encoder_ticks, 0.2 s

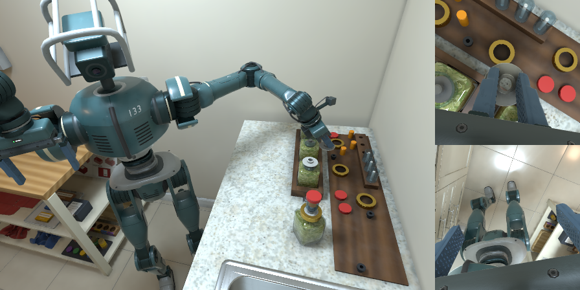R joints 145 40 -103 110 -44 98 -112, 321 -147 396, 0 0 -100, 0 -100 0, 110. L joints 94 114 -92 111 -124 82 76, 265 670 175, 13 55 -83, 97 -22 0, 21. Torso joints 486. Base. Camera 855 146 761, -77 16 -61, 29 95 -11
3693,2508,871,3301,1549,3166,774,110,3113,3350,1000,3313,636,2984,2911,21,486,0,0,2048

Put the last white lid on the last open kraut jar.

3694,2507,872,3299,1549,3167,774,110,3108,3431,1019,3367,639,3028,2945,11,484,0,0,2048
